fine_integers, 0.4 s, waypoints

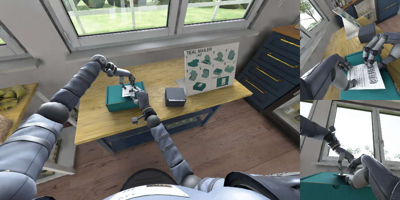R 581 58 852, 71 61 -36, 57 -19 80, 14, tips 14 32 124, 23 60 125, 7 62 124, -10 42 57, -22 41 53. L 659 78 846, -10 -10 -99, -42 91 -4, 36, tips 15 -22 125, 21 -72 126, 4 -73 125, -12 -73 122, -28 -75 109. Base. Head -6 50. Camera 124 -8 1333, 63 -7 -77, -10 -99 0
58051,5813,85197,15773,18764,16619,1385,1361,3216,12362,2326,6001,12513,679,6200,12430,-1004,4207,5743,-2206,4089,5267,65860,7829,84588,6507,-29489,1079,3562,1517,-2182,12468,2098,-7227,12562,428,-7261,12532,-1225,-7288,12201,-2757,-7520,10901,0,0,0,-1028,8804

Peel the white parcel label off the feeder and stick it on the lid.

58115,5855,85107,15796,18781,16612,4280,1661,1165,12317,2331,6983,12515,662,6955,12527,-1009,4083,6317,-2177,3985,5794,65809,7874,83649,6479,-29422,1104,3878,1509,-1969,12463,2096,-7229,12523,411,-7458,12617,-1229,-7262,12201,-2741,-7499,10904,15,0,2,-1023,8803
